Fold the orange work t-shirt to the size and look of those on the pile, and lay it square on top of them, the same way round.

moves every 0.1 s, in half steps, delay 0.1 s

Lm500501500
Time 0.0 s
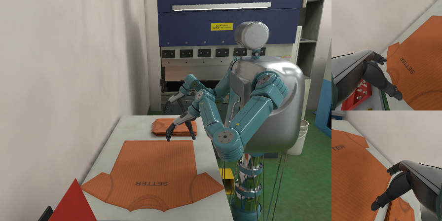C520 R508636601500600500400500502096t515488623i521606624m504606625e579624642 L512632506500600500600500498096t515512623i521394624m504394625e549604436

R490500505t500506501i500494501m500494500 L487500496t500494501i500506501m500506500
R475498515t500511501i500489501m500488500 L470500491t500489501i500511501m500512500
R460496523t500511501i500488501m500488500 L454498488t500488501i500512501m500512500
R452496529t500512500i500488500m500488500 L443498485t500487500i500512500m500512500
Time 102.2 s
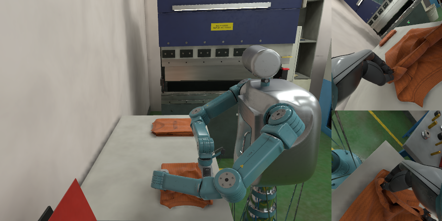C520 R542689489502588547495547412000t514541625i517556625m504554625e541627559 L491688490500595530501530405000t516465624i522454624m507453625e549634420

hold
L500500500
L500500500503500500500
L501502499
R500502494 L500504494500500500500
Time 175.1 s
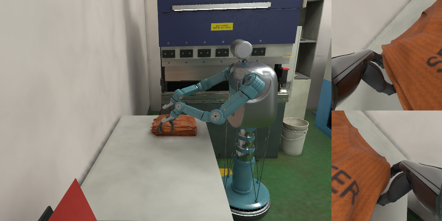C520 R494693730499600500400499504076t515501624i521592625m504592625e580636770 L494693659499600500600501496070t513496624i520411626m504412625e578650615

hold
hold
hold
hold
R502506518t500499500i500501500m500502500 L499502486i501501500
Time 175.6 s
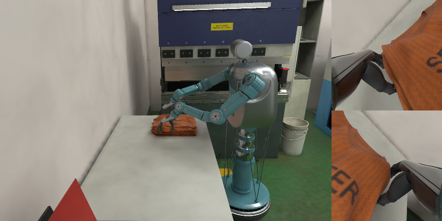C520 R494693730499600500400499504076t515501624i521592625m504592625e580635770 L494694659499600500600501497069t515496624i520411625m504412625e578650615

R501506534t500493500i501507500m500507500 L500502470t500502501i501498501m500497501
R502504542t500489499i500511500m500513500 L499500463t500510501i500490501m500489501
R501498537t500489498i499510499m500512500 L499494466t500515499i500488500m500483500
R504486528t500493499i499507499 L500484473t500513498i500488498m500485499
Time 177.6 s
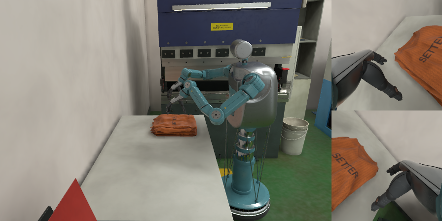C520 R517649738506600501401506486096t515488623i521605625m504606625e589616791 L515649651506600499598494481096t515512623i521394624m504394625e572642599

R534460490501494496500 L534460510498508496500e484476499
R532462489503494494500 L533462511498506496500e483468492
R531466487501492493500 L532466513498506493500e481466491
R529470489501492493500 L530470512498506493500e481466491
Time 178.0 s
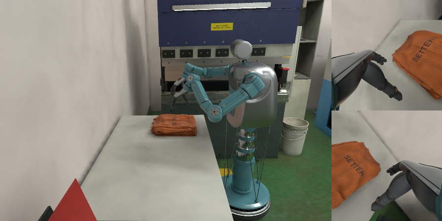C520 R524641736509600502402509482096t515488623i521605625m504606625e589612792 L521641653508600498597491477096t515512623i521394624m504394625e568636598

R528474490500494494500 L527474512500506494500e483468492
R525476490501496496500 L526476510500506494500e484468491
R521480492501496496500 L522480509498506496500e486470492
R513488495 L513488507e493480496
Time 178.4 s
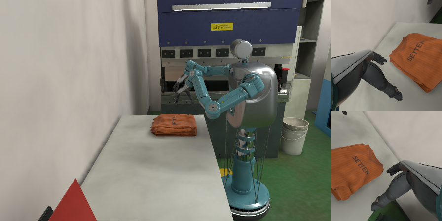C520 R530636734512599503403513478096t515488623i521605625m504606625e588610793 L528636655512599496595487473096t515512623i521394624m504394625e565629596

hold
R500500500
hold
hold
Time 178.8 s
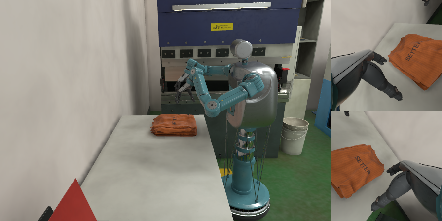C520 R531635733513599503404513477096t515488623i521605625m504606625e588610793 L529635656513599496595487472096t515512623i521394624m504394625e565628596

hold
hold
hold
hold
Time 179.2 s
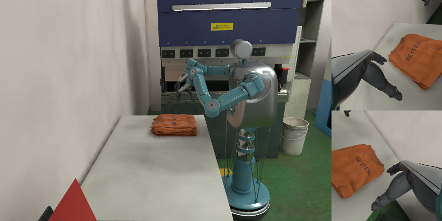C520 R531635733513599503404513477096t515488623i521605625m504606625e588610793 L529635656513599496595487472096t515512623i521394624m504394625e565628596

hold
hold
hold
hold
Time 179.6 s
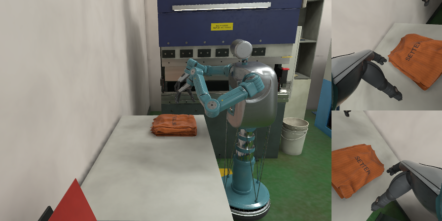C520 R531635733513599503404513477096t515488623i521605625m504606625e588610793 L529635656513599496595487472096t515512623i521394624m504394625e565628596

done
